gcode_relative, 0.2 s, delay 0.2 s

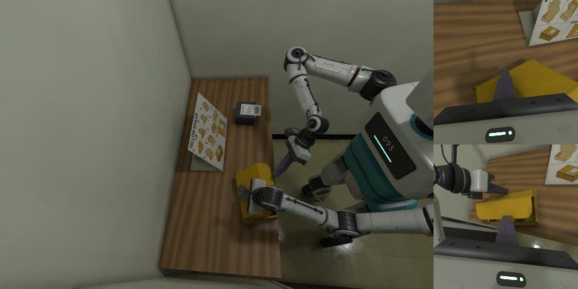R 450 -55 193, 56 32 -76, -9 -89 -44, 0. L 606 -12 108, 32 -34 -89, -35 -91 22, 0. Base. Camera 660 260 1061, 2 -51 -86, -98 15 -11

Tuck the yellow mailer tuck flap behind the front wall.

T1 G91 G1 X1.4 Y0.0 Z0.0 A0.0 B0.0 C0.0 S0.4
